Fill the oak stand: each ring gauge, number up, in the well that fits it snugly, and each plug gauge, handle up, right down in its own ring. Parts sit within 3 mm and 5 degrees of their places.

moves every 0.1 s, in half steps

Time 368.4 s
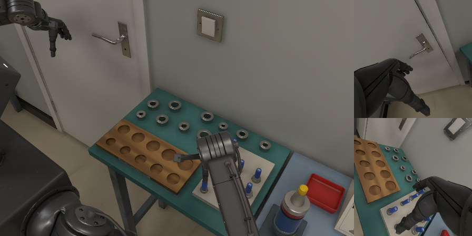C546 R518671374500600499510501599081t513489603i520589604m505590605r492534556l482532550e528647279 L407644470500600499474499403081t513510603i518411604m503410605r489410602l476412586e328611428

hold
hold
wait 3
R497498497
R499498496
hold
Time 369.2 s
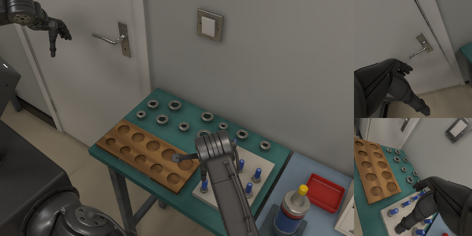C546 R517671375500600500509500600081t513489603i520589604m505590605r492534556l482532550e528648281 L407644470500600499474499403081t513510603i518411604m503410605r489410602l476412586e328611428

hold
hold
R507510521t500502501i500495501m500498500
R516522549t500507501i500490501m500492500e513522549
R528538582t500511501i500486501m500488500e516536581
R535548603t500512501i500488500m500488500e516532598
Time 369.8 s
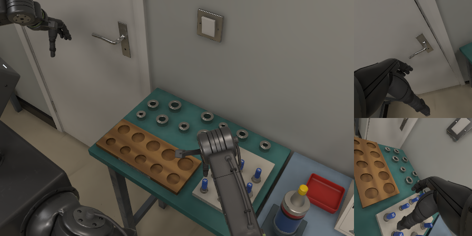C546 R519673379500600500509500600076t513494604i520581606m505585605r492534556l482532550e530651287 L407644470500600499474499403081t513510603i518411604m503410605r489410602l476412586e328611428

R540554616t500512500i500489500m500488500e511532607
R541556620t500511500i500496500m500489500e506530610
R542554622t500504500i500496500m500495500
R542556622t500504500m500496500
R542556622t500509499i500494499m500496499r500500499l500501499
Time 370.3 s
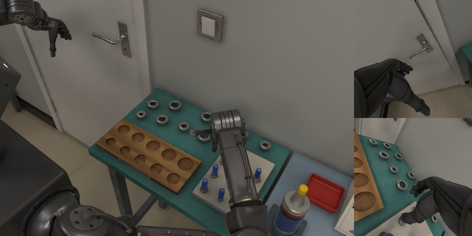C546 R528686406499600499509501600048t513509605i520568606m505569605r492534556l482532550e531657310 L407644470500600499474499403081t513510603i518411604m503410605r489410602l476412586e328611428

R542558622t500501500i500499500m500498500r499500500l500501500
R544556620t500506500i500496500m500496500r500500499
R542554619t500498500i500502500m500501500r500500501
R537548605m500501500
R530540583
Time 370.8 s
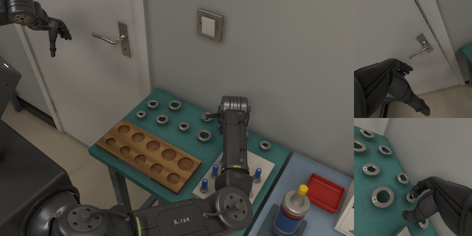C546 R537697431499600499509501600041t513513604i520566605m505566605r492534556l482533550e524661336 L407644470500600499474499403081t513510603i518411604m503410605r489410602l476412586e328611428

R518524552
hold
hold
hold
hold
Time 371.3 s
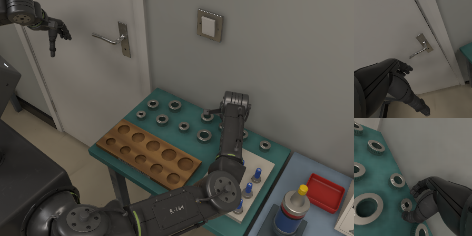C546 R539701438500600499509501600043t513512604i520567605m505567605r492534556l482533550e520660343 L407644470500600499474499403081t513510603i518411604m503410605r489410602l476412586e328611428

hold
R501520499t500505500i500495500m500495500
R501536499501500499500
Rt500505500m500495500
Rt500504500i500496500m500495500
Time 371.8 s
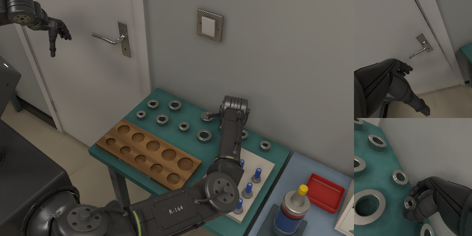C546 R540705439500600500509500600033t513516604i520563605m505562605r492534556l482533550e519662343 L407644470500600499474499403081t513510603i518411604m503410605r489410602l476412586e328611428

R500500497t500504500i500496500m500495500
Rt500499500i500496500m500495500
Ri500496500m500495500
Ri500496500m500501500
Ri500496500m500502500
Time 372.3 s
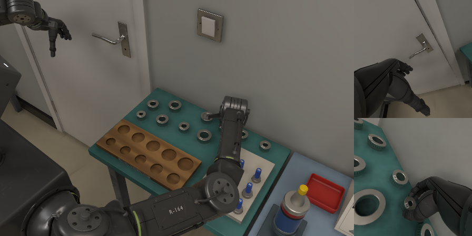C546 R540705439500600500509500600029t513515604i520557605m505558605r492534556l482533550e519662343 L407644470500600499474499403081t513510603i518411604m503410605r489410602l476412586e328611428

Ri500496500
Rt500504500i500499500m500497500r500500499
R499496496t500510498i500498499m500494498r500500498l501500498
R492482494t500509499m500495499r500500497
R479464493i499497499
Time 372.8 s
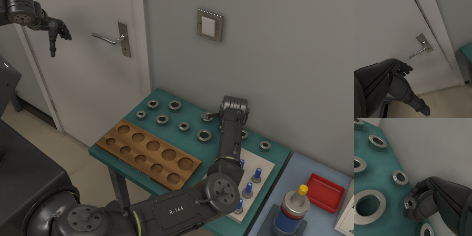C546 R539704438500600500509500600027t513517604i520556605m505557605r492534554l482533548e519662343 L407644470500600499474499403081t513510603i518411604m503410605r489410602l476412586e328611428

R446454489499500501500t501508499i499496499m500496499r500500498l500500498
R412456483t501510498i499495499m500495498r500500498
R385468479496498501500t501511498i499494499m500494498r500500498l500500498
R373480477496498501500t501513497i499493498r500500498l501500498
R367492477496498501500t501514497m500493498r500500498
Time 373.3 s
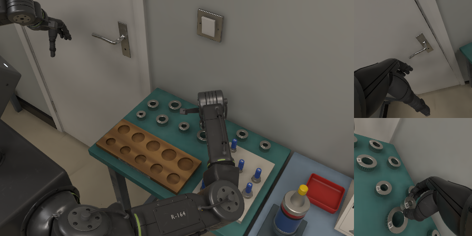C546 R520697435501600498509501600026t513518604i519556605m505556605r492533551l482533546e521663339 L407644470500600499474499403081t513510603i518411604m503410605r489410602l476412586e328611428

R367500477496498501500r500500498l500501498
R367502477496498501500r500500498l500500498e496500510
R367502477494498503500r500501498l500500498e500480517
R366502476e503464525
R366502476494498503500e500458534
